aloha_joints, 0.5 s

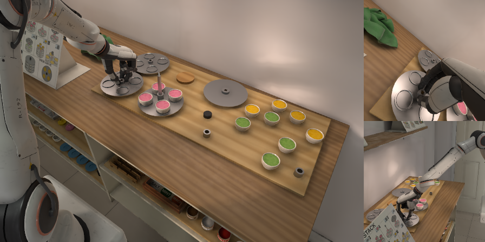R joints -35 29 100 -57 31 66, 644 342 898, 1 0 -100, 100 2 1, 14, tips 21 49 176, 33 84 178, 9 84 177, -14 57 90, -30 56 81. Torso joints 505. Base. Camera 55 -348 1514, 60 39 -70, 55 -83 1
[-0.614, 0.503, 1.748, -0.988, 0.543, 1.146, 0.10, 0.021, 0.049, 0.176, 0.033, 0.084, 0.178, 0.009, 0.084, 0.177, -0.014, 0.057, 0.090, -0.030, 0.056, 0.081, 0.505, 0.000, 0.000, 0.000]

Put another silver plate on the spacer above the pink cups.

[-0.615, 0.431, 1.721, -0.885, 0.625, 0.981, 0.00, 0.023, 0.070, 0.169, 0.031, 0.073, 0.174, 0.008, 0.074, 0.173, -0.015, 0.058, 0.082, -0.030, 0.058, 0.074, 0.505, 0.000, 0.000, 0.000]
